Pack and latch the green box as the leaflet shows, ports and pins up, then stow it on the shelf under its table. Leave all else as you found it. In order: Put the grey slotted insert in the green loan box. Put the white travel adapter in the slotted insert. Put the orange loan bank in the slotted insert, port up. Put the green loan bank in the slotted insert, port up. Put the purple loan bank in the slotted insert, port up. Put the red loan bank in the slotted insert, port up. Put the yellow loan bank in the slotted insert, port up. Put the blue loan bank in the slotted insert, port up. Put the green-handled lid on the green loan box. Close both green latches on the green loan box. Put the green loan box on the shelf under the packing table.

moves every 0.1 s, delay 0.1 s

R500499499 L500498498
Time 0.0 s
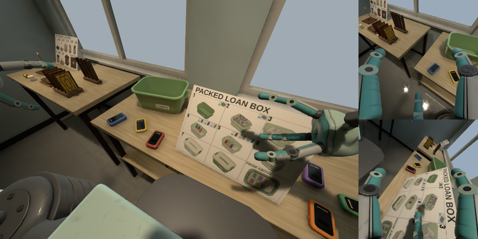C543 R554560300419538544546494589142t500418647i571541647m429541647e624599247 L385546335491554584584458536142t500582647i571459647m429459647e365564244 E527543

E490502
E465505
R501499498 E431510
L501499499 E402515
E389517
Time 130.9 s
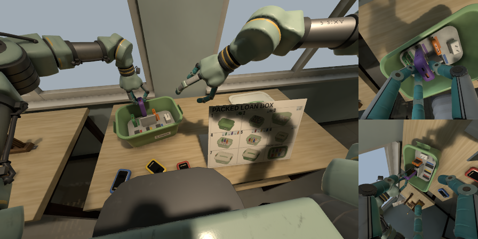C549 R512568342446578532503540408092t500446646i547527647m454527646e611518302 L449605364500600499593500537012t500531646i505498647m495498647e413532304 E491549

R503496500
hold
hold
R499499499
hold
hold
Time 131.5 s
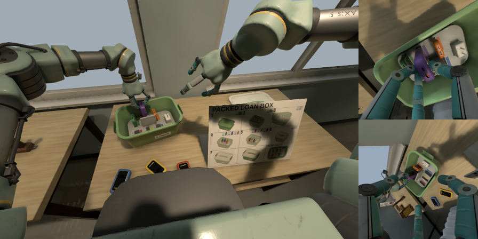C549 R514566343450579537516550415092t500446646i547527647m454527646e611515301 L449610364500600499593500537012t500531646i505498647m495498647e412535305 E491549

R499499498 L499497498
hold
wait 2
L498503496500499501500
L497509494
L497514494
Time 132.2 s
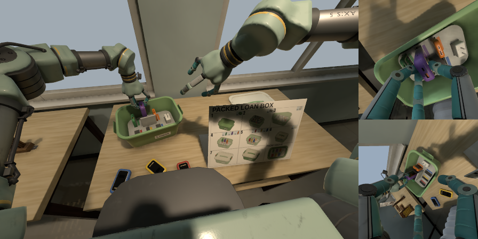C549 R514566343450579537515550415092t500446646i547527647m454527646e611515301 L449610364500600500593501537012t500531646i505498647m495498647e412535305 E491549

L498517495
L499520497
R499498499 L499523498
L500526499
L500527499
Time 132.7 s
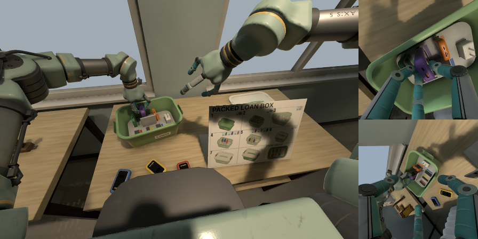C549 R514566343450579537515550415092t500446646i547527647m454527646e611515301 L448617362499600499593501538012t500531646i505498647m495498647e411539306 E491549

L500520499
R499499498
hold
hold
hold
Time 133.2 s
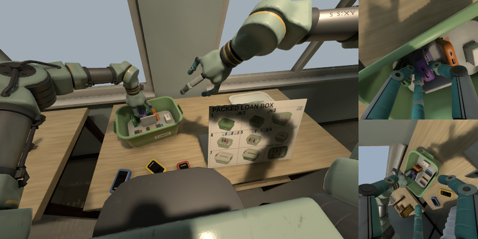C549 R514566343450579537515550415092t500446646i547527647m454527646e611515301 L448625362499600499592501538012t500531646i505498647m495498647e412544306 E491549

hold
Lt500491497i478512482m521512483
Lt500512500i504497499m496497500
Lt500516499
Lt500515499
Lt500503500
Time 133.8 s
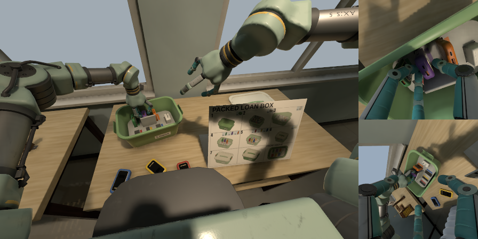C549 R514566343450579537515550415092t500446646i547527647m454527646e610515301 L448625363499600499592501538025t500544646i508496646m492496647e412544306 E491549

L499499498t500494501
Lt500491501
hold
Lt500497500
Lt500499500
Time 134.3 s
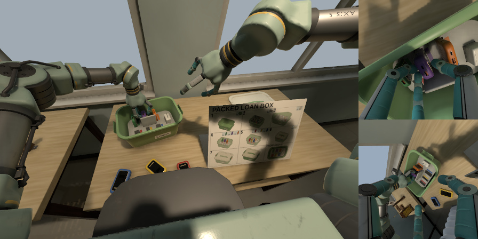C549 R514566343450579537515550415092t500446646i547527647m454527646e610515301 L448625362499600499593501538023t500539646i509495646m491495647e412544306 E491549

hold
Lt500501500
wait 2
L499486498
L499472498
L499454497501500500500
L500444494503500498500
L503444483509501494500
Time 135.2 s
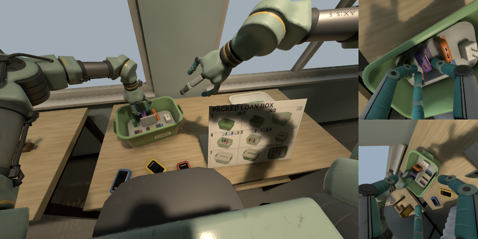C549 R514566343450579537515550415092t500446646i547527647m454527646e610515301 L448617362499600500593501538024t500539646i509495646m491495647e411540305 E491549

L505450470515502489500
L507459457521504485500
L508465449526505482500
L509469443529505479500
L511470439532505477500
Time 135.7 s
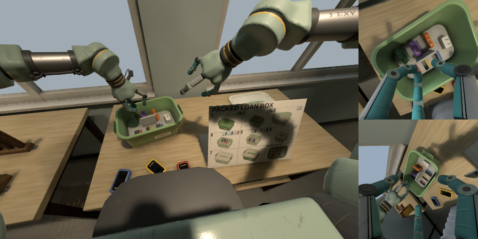C549 R514566343450579537515550415092t500446646i547527647m454527646e611515301 L451599351514596523592478532024t500540646i509495646m491495647e393530292 E491549

L512473441530505479500e442520440
L510481457521504485500e462516458
L507489475e480509477
L505495490504502496500e493505492
Le498502498
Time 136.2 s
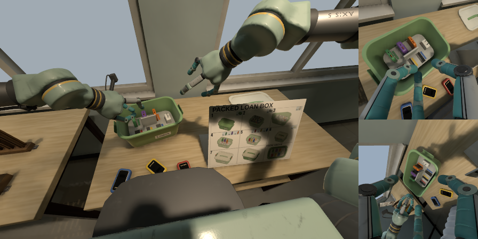C549 R514566344450579537515550415092t500446646i547527647m454527646e611516302 L455591335535579550586452516024t500540646i509495646m491495647e373536273 E491549

hold
L500499498
hold
B500503500
B498513500
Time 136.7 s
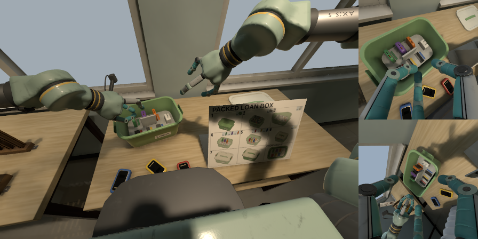C549 R514566343450579537515550415092t500446646i547527647m454527646e611515302 L455591334536579550586451515024t500540646i509495646m491495647e372536272 E491549

B495528500
B493541500
B492547500
B492545501
B494534501
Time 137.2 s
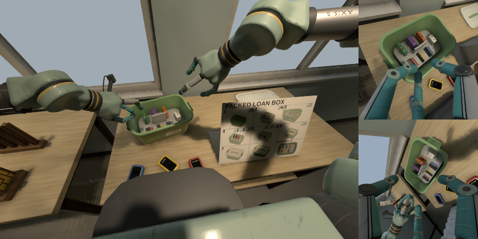C549 R513566343451579537516550415092t500446646i547527647m454527646e612515303 L454591334536578550585450516024t500540646i509495646m491495647e374536271 E491549

B497518500
hold
hold
hold
hold
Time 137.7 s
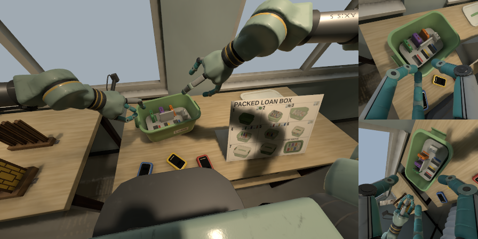C549 R515567344450578537515549414092t500446646i547527647m454527646e610516301 L456591335536579550586451515024t500540646i509495646m491495647e372536272 E491549

hold
hold
hold
hold
hold
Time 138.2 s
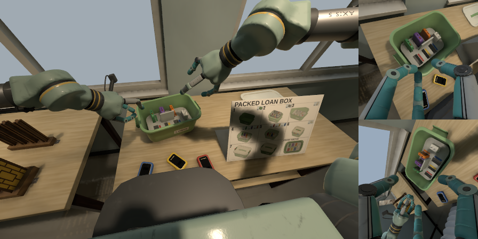C549 R514566343451579537516550415092t500446646i547527647m454527646e611515302 L455591335536579550586451515024t500540646i509495646m491495647e373536272 E491549

hold
hold
hold
hold
R505518487496500495500
